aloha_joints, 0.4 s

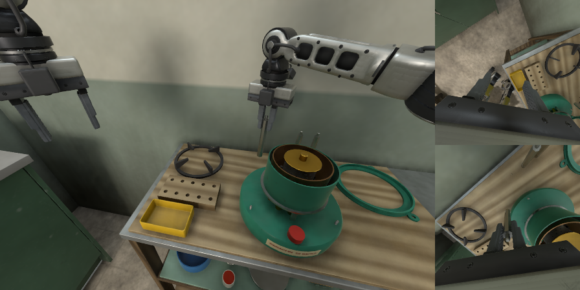R joints 106 36 -96 72 -79 97 -100, 536 -228 218, 1 -1 -100, -68 -73 0, 17. L joints 122 43 -101 89 -67 102 -105, 456 223 294, 0 0 -100, 49 -87 0, 68. Torso joints 383. Base. Camera 127 -14 453, 81 -14 -58, -17 -99 0
[2.131, 0.752, -1.762, 1.548, -1.167, 1.777, -1.830, 0.62, 1.857, 0.625, -1.680, 1.262, -1.379, 1.698, -1.752, 0.16, 0.383, 0.000, 0.000, 0.000]

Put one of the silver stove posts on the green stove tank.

[2.130, 0.753, -1.763, 1.551, -1.169, 1.775, -1.828, 0.62, 1.917, 0.681, -1.654, 1.654, -1.291, 1.682, -1.411, 0.08, 0.384, 0.000, 0.000, 0.000]
